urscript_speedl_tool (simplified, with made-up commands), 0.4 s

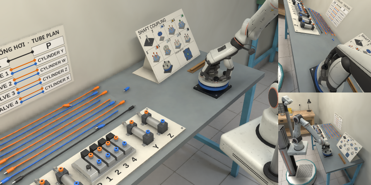R 339 802 1268, -1 100 0, -100 -1 7, 13, tips 26 42 154, 25 88 156, 9 63 99, -14 59 89, -30 58 80. Base. Camera 880, -2 56 83, 100 4 0

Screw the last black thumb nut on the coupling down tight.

speedl(in_tool([0.000, 0.000, 0.000, 0.00, 0.00, 0.00]), a=5)
rq_move(239)
set_thumb([-0.044, 0.016, 0.000])
set_index([0.041, -0.014, 0.000])
set_middle([0.000, 0.000, 0.000])
set_ring([0.000, 0.000, 0.000])
set_little([0.000, 0.000, 0.000])
set_base([0.000, 0.000, 0.000])
